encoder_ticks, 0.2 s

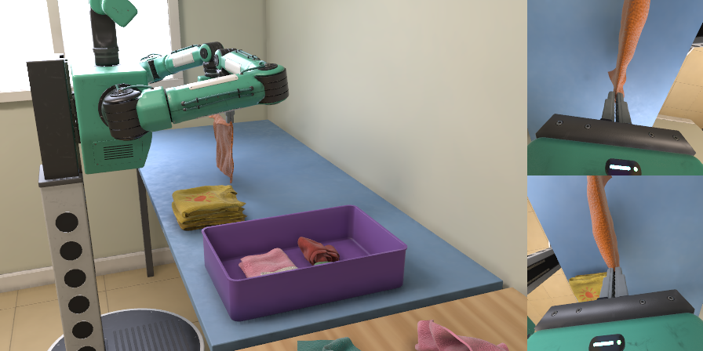R joints 98 7 -86 102 99 -93 6, 452 92 265, 0 -1 -100, 100 0 0, 3. L joints 83 63 -68 126 97 -105 -28, 451 295 266, 0 0 -100, -100 0 0, 4. Torso joints 634. Base. Camera -57 -1732 740, 31 89 -34, 94 -33 -2
3165,2127,1069,3209,3175,987,2115,3,2994,2770,1279,3479,3148,853,1733,4,634,0,0,2048

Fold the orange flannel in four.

3164,2119,1070,3209,3175,988,2124,0,2992,2782,1281,3485,3150,852,1728,6,634,0,0,2048
